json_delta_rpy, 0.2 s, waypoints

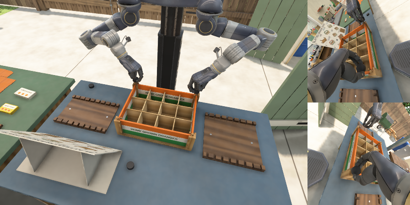R 327 -114 155, 0 1 -100, 26 97 1, 26, tips 16 25 124, 24 66 125, 7 66 125, -10 43 56, -22 41 51. L 349 223 169, 1 0 -100, -33 94 0, 25, tips 16 -25 124, 25 -65 125, 7 -66 125, -10 -43 56, -22 -42 51. Base. Camera 1024 159 749, -67 -16 -73, -24 97 1

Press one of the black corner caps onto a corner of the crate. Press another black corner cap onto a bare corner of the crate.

{"right": {"position": {"x": -0.1, "y": 0.0, "z": 0.1}, "grip": 0.11, "thumb": {"thumb_x": 2.5, "thumb_y": 26.6, "thumb_z": -9.0}, "index": {"index_x": -2.2, "index_y": -14.0, "index_z": -3.9}, "middle": {"middle_x": -0.7, "middle_y": -13.0, "middle_z": -5.8}, "ring": {"ring_x": -0.1, "ring_y": 0.3, "ring_z": -0.3}, "little": {"little_x": 0.4, "little_y": 0.0, "little_z": 0.0}}, "left": {"position": {"x": -20.9, "y": 8.9, "z": -14.4}, "rotation": {"roll": 0.0, "pitch": 0.0, "yaw": -3.5}, "grip": 0.10, "thumb": {"thumb_x": 5.1, "thumb_y": -37.0, "thumb_z": -16.0}, "index": {"index_x": -4.2, "index_y": 19.8, "index_z": -7.9}, "middle": {"middle_x": -1.3, "middle_y": 17.1, "middle_z": -7.9}, "ring": {"ring_x": -0.1, "ring_y": -0.3, "ring_z": -0.2}, "little": {"little_x": 0.4, "little_y": 0.0, "little_z": 0.0}}, "base": {"forward": 0.2, "left": 0.0, "turn_left": 0.0}}
